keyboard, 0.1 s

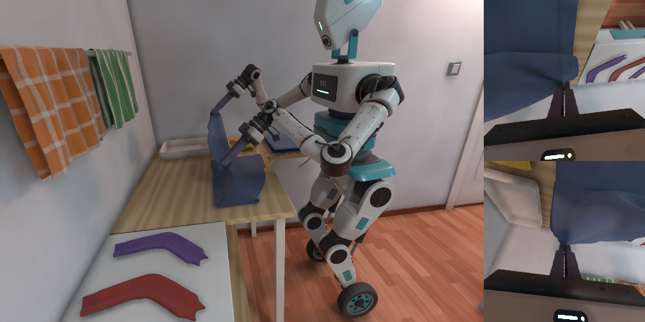R -148 255 1219, -75 64 -16, 21 0 -98, 4. L -84 372 863, -72 67 -19, 25 0 -97, 4. Base. Camera 1322, -2 40 92, 100 6 0

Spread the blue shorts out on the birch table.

R> x4 L> x4
